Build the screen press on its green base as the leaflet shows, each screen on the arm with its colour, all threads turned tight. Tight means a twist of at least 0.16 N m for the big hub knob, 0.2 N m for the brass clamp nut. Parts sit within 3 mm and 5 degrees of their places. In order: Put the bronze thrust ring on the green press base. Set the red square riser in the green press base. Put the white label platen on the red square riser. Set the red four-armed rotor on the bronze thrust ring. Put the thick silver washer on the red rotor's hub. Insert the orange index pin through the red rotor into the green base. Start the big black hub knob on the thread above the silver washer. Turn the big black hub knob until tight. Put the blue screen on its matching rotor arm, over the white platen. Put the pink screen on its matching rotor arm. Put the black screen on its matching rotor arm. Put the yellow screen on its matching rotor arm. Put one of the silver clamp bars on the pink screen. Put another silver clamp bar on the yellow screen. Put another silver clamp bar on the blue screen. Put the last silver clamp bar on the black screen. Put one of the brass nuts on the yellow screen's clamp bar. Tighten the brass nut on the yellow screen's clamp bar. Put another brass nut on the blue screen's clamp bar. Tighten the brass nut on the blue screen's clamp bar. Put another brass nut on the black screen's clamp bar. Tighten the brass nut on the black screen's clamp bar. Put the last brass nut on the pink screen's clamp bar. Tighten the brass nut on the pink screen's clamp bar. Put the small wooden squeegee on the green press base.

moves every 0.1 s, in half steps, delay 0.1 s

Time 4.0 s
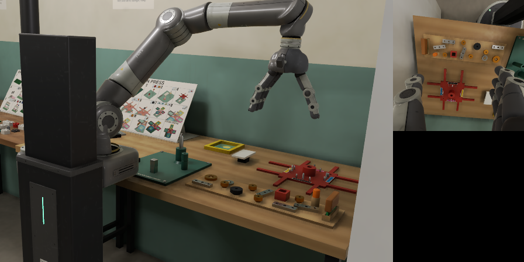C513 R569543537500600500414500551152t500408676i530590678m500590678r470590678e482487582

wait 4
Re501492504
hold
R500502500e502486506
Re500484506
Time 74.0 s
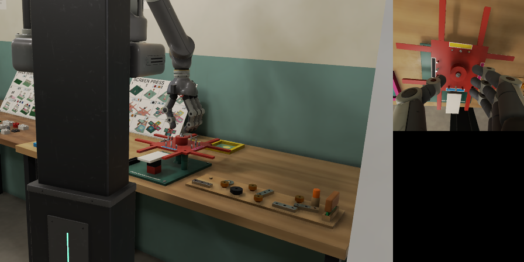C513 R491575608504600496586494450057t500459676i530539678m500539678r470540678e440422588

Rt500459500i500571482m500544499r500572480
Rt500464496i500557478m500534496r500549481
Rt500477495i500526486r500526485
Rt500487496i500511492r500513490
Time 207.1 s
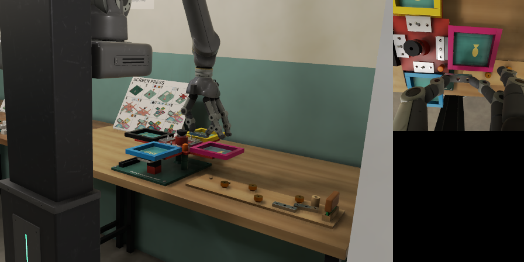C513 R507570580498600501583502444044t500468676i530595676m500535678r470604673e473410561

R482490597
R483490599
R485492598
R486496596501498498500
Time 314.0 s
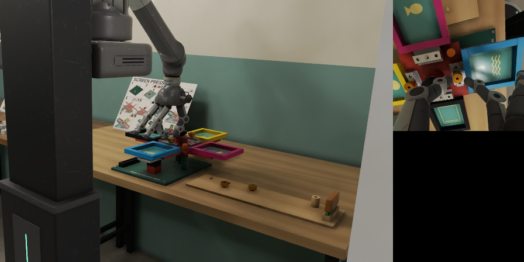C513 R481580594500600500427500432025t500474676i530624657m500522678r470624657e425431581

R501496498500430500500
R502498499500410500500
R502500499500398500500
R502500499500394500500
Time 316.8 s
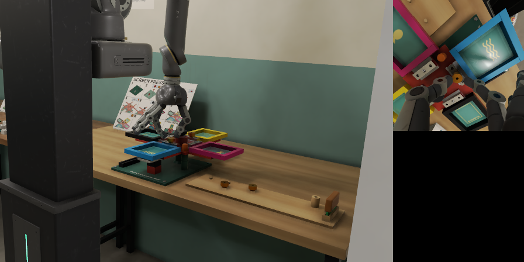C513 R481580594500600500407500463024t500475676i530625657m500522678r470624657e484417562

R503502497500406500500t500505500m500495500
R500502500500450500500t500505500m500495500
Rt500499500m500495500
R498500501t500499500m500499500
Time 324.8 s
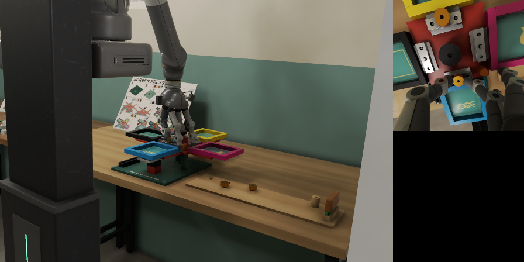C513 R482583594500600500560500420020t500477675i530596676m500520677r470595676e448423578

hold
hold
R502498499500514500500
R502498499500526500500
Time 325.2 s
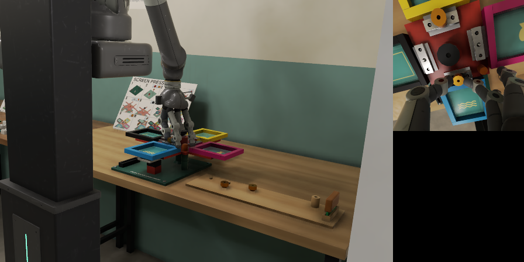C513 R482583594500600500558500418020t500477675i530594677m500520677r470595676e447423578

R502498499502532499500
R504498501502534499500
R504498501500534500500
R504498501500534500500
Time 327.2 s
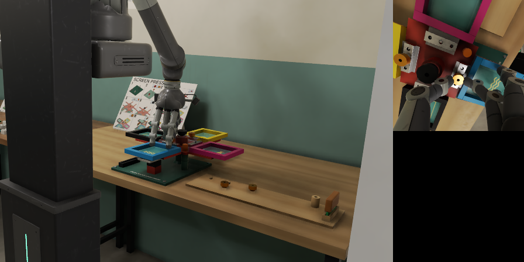C513 R481583594500600500470500405019t500478675i530594677m500520677r470595676e434428581

hold
hold
hold
R500500500500500500500
hold
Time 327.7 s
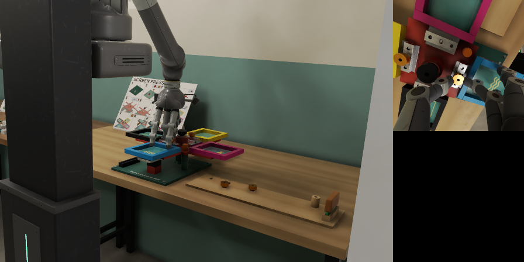C513 R481583594500600500471500404018t500478675i530594677m500519677r470595676e434428581

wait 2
Rt500521491m500468485
Rt500508497m500487495
Rt500499500m500501500
Rt500498500m500502500
Rt500497500m500502500
Rt500497500m500502500
hold
Rt500498500
R500498500
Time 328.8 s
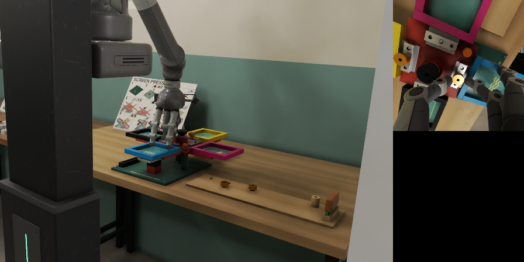C513 R481583594500600500471500404026t500474675i530594677m500524678r470595676e434428581

R502484499t500498500
R505470496500494500500
R503476495500456500500i500513493m500501500r500512494
R502492499500414500500i500519489r500520489
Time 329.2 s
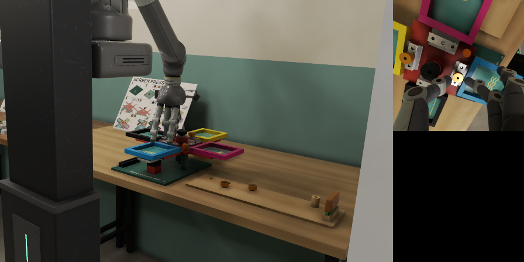C513 R482579594500600500477500403028t500472676i530595676m500524678r470595676e434426579

R502500501500394500500i500520488m500502500r500520488
R502500501500388500500i500517488r500516489
R502498499500388500500i500512491r500511491
R500500500500388500500i500508494
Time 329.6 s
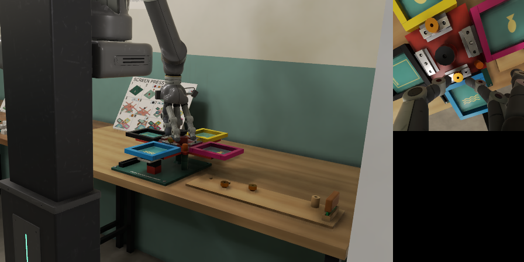C513 R482579594500600500555500417030t500472676i530618662m500526678r470620662e444420576

R501500502500388500500r500503497
R501500502500392500500i500501499r500505496
R500512500501438502500
R499528498501496502500t500502500m500498500r500503497
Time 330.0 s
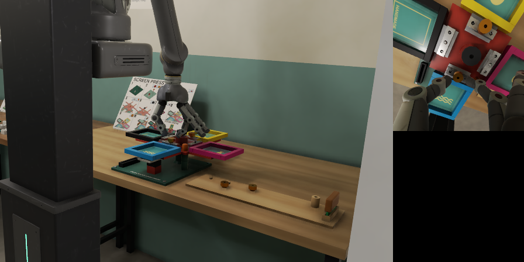C513 R482579594501600501599500483031t500472675i530623659m500526678r470623659e455417573

R500524500500516500500t500504500m500495500r500501499
R500510500500510500500i500503497
Rt500504500m500495500
Rt500499500m500499500
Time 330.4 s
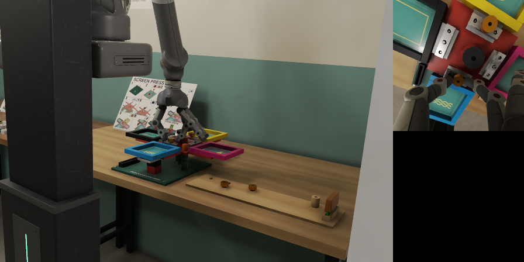C513 R482583594500600500597500477024t500475676i530621660m500522678r470625657e458420575

Rt500507498i500502498m500488496r500498502
Rt500517493i500499501m500473488r500494505
Rt500527488i500495504m500462479r500493506
Ri500493506r500492506
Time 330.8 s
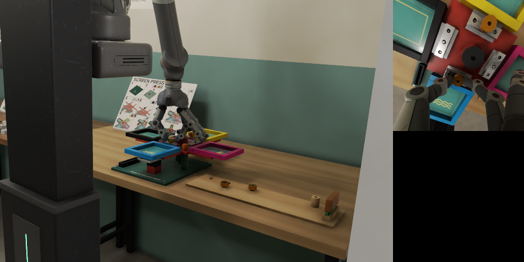C513 R482583594500600501597500477020t500476675i530620662m500519677r470621660e459420575

Rt500526489i500492506m500462480r500492506
Ri500493505r500492506
Ri500495503r500492505
Rr500492505
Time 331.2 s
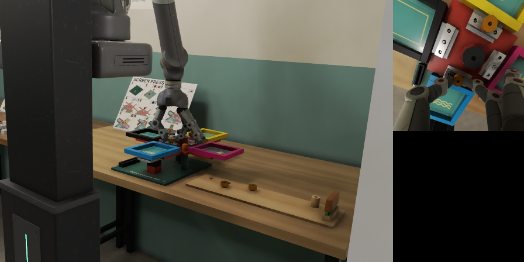C513 R482583594500600501597500478019t500477675i530608670m500519677r470612667e459420575

Rr500492505
R499498498500512500500r500492505
R499498498500528500500
R499498498500536500500
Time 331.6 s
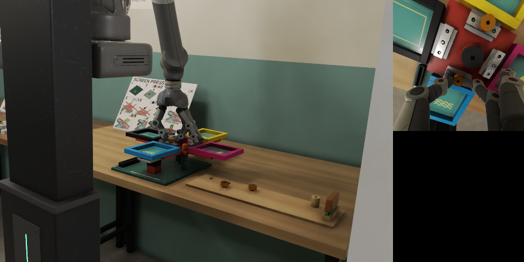C513 R482583594500600501596500472019t500477675i530603674m500519677r470602674e458420575

R499498498500538500500
R501498498500540500500
R503498503500540500500
R504498505500540500500
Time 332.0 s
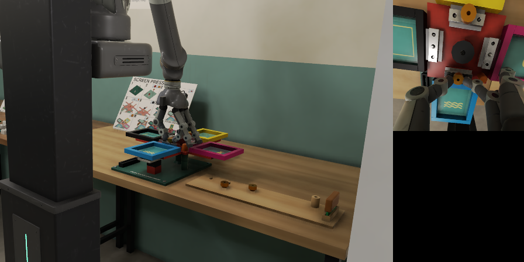C513 R481583593500600500584500445018t500477675i530602674m500518677r470600675e454421576

R506498505500540500500
R506498505502540499500
R506498505502538499500
R505498503500524500500
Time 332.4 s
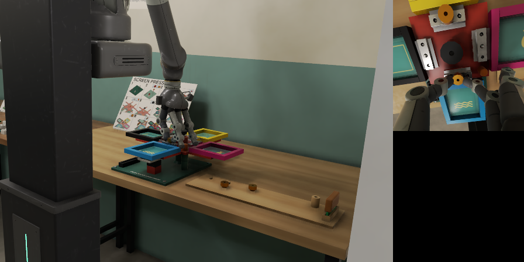C513 R481583594500600500564500423018t500477675i530602674m500518677r470600675e450422577

R502498501500510500500
hold
hold
R502498501500514500500
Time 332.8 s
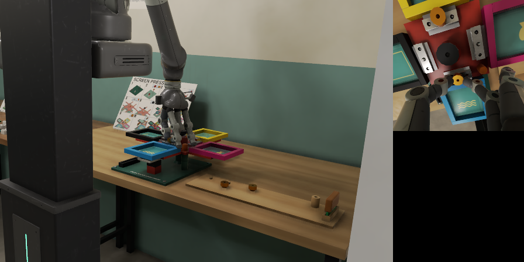C513 R482583594500600500558500419018t500477675i530602674m500518677r470600675e448422578

R502498501500526500500
R502498501502532499500
R502500501502536499500
R505500503500536500500
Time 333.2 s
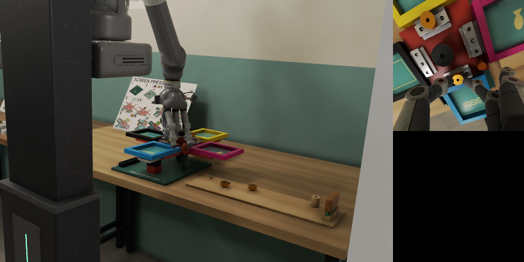C513 R481583594500600500542500409018t500477675i530602674m500518677r470600675e446423578

R507498504499534498500
R507498504499534498500
R509498504502534499500
R509498504502534499500
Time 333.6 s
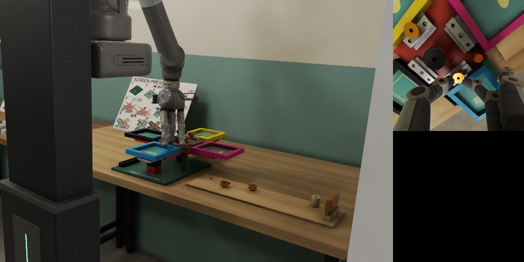C513 R480583594500600500518500402016t500479675i530602674m500518677r470600675e441425579

R511498503501534498500
R513498502501522498500
hold
hold
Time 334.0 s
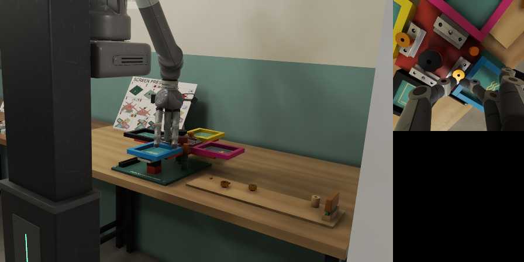C513 R479583594500600500499500400004t500484673i530602674m500512675r470600675e439425580

R515498502499498498500t500513494i500505497m500477488r500499500
R511496501t500505498i500502499m500492497r500499500
R518484499t500499500i500499500m500501500r500501500
R527472499501492498500t500498500i500499501m500502500r500501500
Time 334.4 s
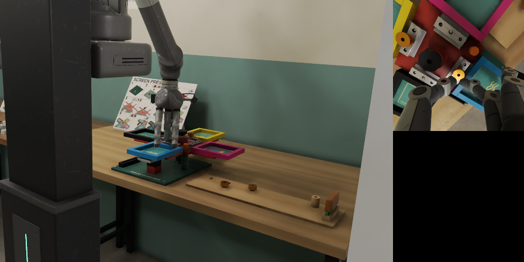C513 R479583594500600500500500400006t500483673i530604673m500513676r470599675e438425580

R525476499501460498500t500497500m500502499
R509490502500424500500t500495500i500502499m500504500r500501499
R502498501498408501500t500493501i500511493m500508501r500512492
R498498501500408500500t500493502i500515489m500508502r500519488
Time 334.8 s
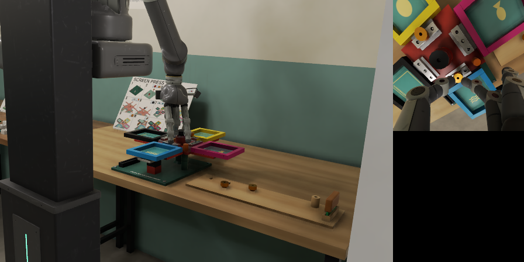C513 R483579594501600500538500408014t500480673i530604673m500517675r470601674e443421577

R500500500500408500500t500494502i500511492m500507502r500518487
R502498501500414500500i500509492r500513490
R501500502501448502500t500497501i500508493
R500500500501484502500i500507494r500504496
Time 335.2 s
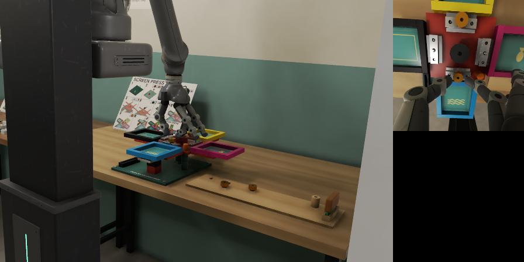C513 R483579594500600501587500451028t500474675i530618662m500525678r470621660e452418574

Rr500502498
Ri500502498m500501500
R500502500500502500500
R500510500500508500500
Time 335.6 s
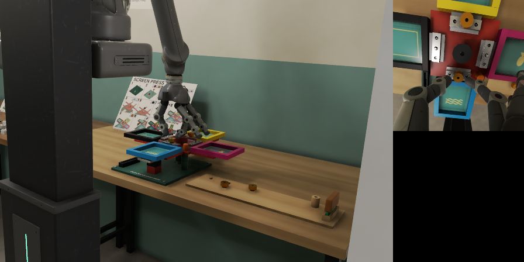C513 R483579594500600501588500453029t500472676i530624657m500525678r470624657e454417573

R498518501500516500500
R500518500500516500500
R500516500500512500500
R500508500500508500500
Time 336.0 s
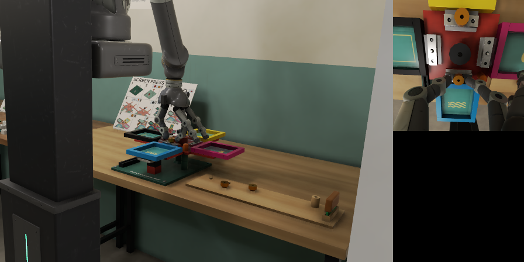C513 R483582594500600500583500445030t500472676i530624657m500526678r470624657e455420575

hold
hold
Rt500504500m500497500
Rm500496500
Rt500505500
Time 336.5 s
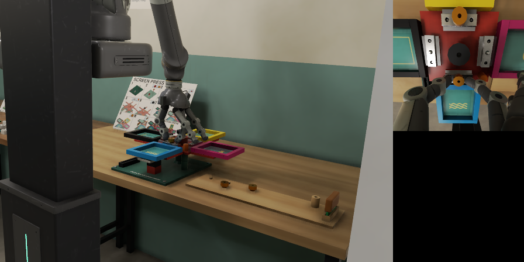C513 R483583594500600500582500443029t500473676i530624657m500525678r470624657e455421576

Rt500504500m500496500
Rt500499500m500500501
Rt500509497i500497503m500485495r500497503
Rt500519492i500495505m500471486r500494505
Rt500526488i500492506m500461479r500493506
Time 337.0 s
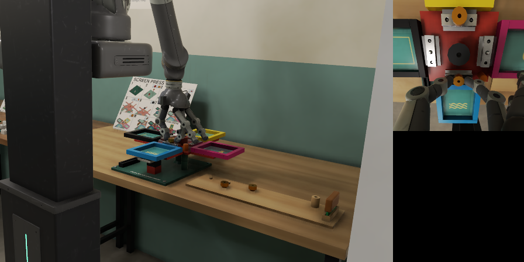C513 R483583594500600500582500443022t500477676i530624657m500522678r470624658e455421576

Ri500492506r500492506
Rt500526488i500492506m500462480r500492506
Ri500492505r500492506
Ri500492505r500492505
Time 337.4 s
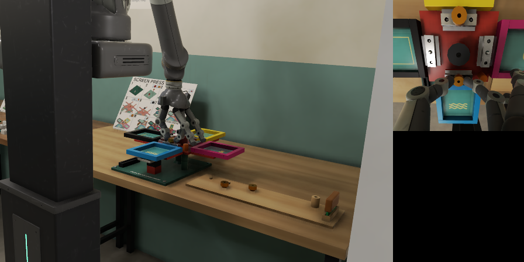C513 R483583594500600500582500443019t500478675i530615665m500520677r470615665e455421576

Rt500525489i500492505r500492505
Ri500492505r500492505
Ri500492505r500492505
Ri500491504r500493504
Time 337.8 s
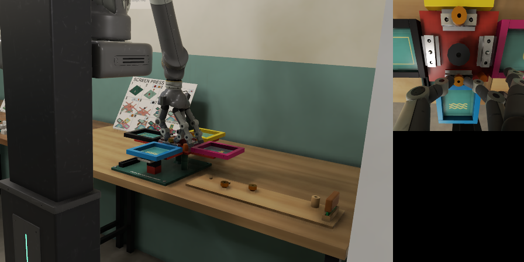C513 R483583594500600500582500443018t500478675i530605671m500520677r470605671e454421576

hold
Ri500495502
hold
hold
R499498498500514500500
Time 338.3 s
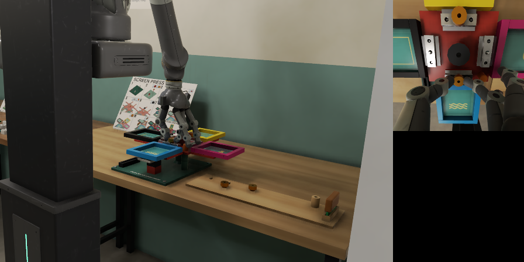C513 R483583594500600500582500443018t500479675i530595676m500520677r470598675e454421576

R499498498500528500500
R499498498500534500500
R499498498500536500500
R501498498500538500500
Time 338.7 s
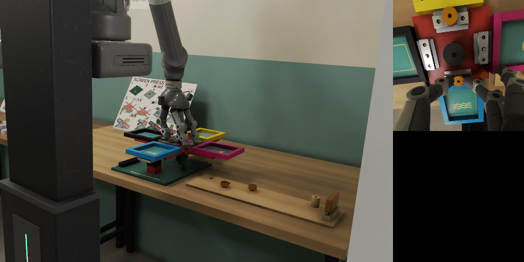C513 R482583594500600500571500429018t500478675i530594676m500520677r470598675e452421577

R501498498500538500500
R502498499500538500500
R502498499500534500500
R503498497500522500500
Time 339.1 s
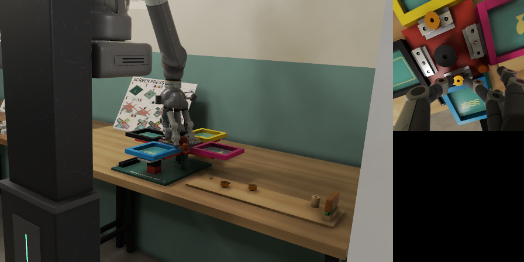C513 R482583594500600500549500413019t500478675i530594676m500520677r470598675e448423578

hold
hold
R500500500500500500500
hold
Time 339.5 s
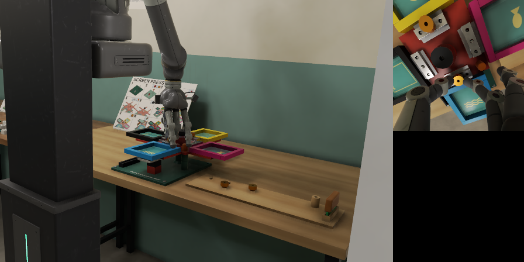C513 R482583594500600500542500409019t500478675i530594676m500520677r470598675e446423578

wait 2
Rt500523490m500468484r500499500
Rt500510497m500486495
Rt500499500m500500501r500501500
Rt500498500m500501500r500501500
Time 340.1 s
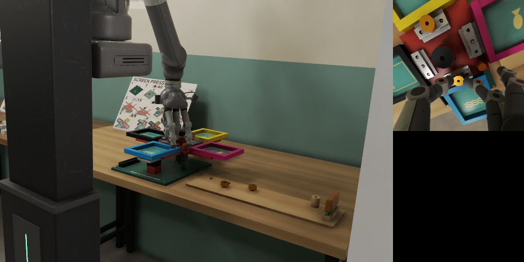C513 R482583594500600500543500410019t500478675i530594676m500520677r470597675e446423578

R501500498t500497500m500502500
Rt500497499m500503499
hold
Rt500498500
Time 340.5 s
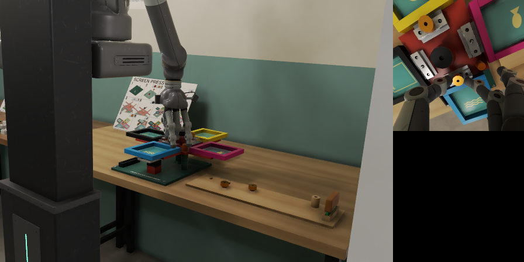C513 R482583594500600500542500409026t500474676i530594676m500523677r470598675e446423578

R500498500t500498500i500504498m500502500r500503498
R505474496500502500500t500498501i500515492m500502501r500514492
R511444488t500498501i500517491m500503501r500520487
R534452465500494500500i500520487r500518487
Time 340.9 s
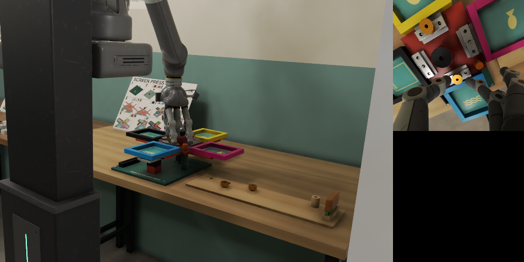C513 R483579593500600500541500409031t500471676i530603672m500526678r470608670e446421577

R559484439500488500500t500499500i500516489r500510492
R575508428500488500500i500511492r500509493
R576518426500488500500i500506495r500509492
R572518425500486500500r500505496
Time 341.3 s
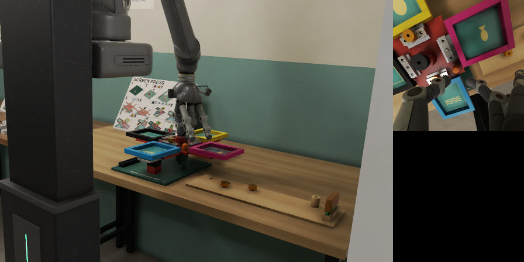C513 R496576581500600501548500412034t500470676i530622659m500528678r470621660e457415571

R571516427500488500500i500502498
R574518426500488500500
R574520426498488501500r500501499
R573520427500488500500
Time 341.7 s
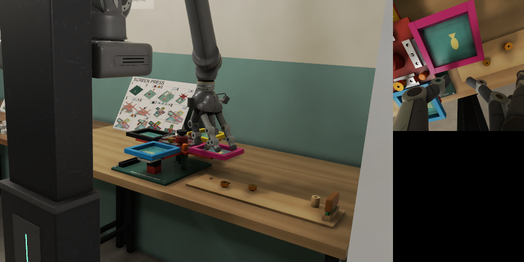C513 R512580564500600500557500418034t500470676i530624657m500528678r470623659e481416563

R571522427500488500500
R562538434500488500500
R553556447499488498500
R532560468499490498500
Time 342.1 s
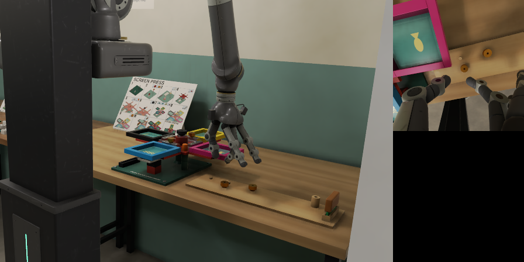C513 R527588549500600500564500424034t500470676i530624657m500528678r470623658e501421552

R513552488
R502532499
hold
hold
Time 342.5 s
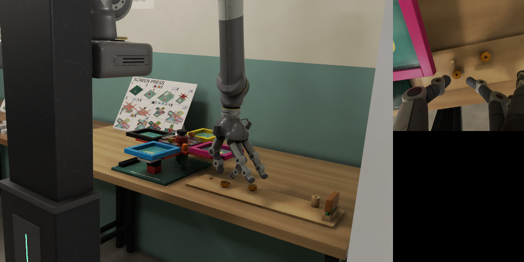C513 R530597547500600500567500426034t500470676i530624657m500528678r470623658e513431547

R500498500500498500500
R500500500
R500502500
R498518501
